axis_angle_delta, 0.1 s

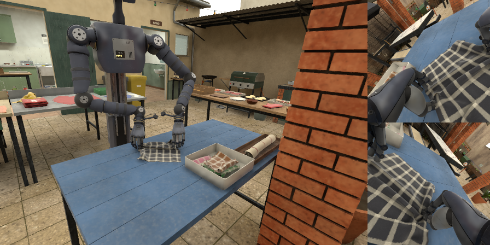R 316 6 17, 3 -3 -100, 89 -46 4, 0, tips 16 41 123, 22 48 125, 7 51 126, -13 46 122, -28 49 109. L 424 184 38, 5 -3 -100, -82 56 -6, 39, tips 12 -20 123, 24 -74 128, 2 -74 126, -12 -70 121, -28 -74 110. Base. Camera 1284 -370 529, -77 55 -32, 56 82 4

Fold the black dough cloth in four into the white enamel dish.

right position: 0.0 -0.1 -0.4; rotation: -0.23 0.95 -0.20 0.2; gripper: 0.0; thumb: 0.5 3.6 -2.1; index: -0.4 -2.3 -1.2; middle: -0.3 -1.3 -0.7; ring: 0.0 0.1 0.0; little: 0.0 0.1 0.0
left position: 0.0 0.0 -0.3; rotation: 0.28 -0.03 0.96 0.5; gripper: 3.8; thumb: 0.2 -0.1 0.0; index: -0.1 0.0 -0.2; middle: 0.0 0.0 0.0; ring: -0.1 -0.3 0.0; little: 0.0 -0.2 0.0
base: 0.0 0.0 0.0
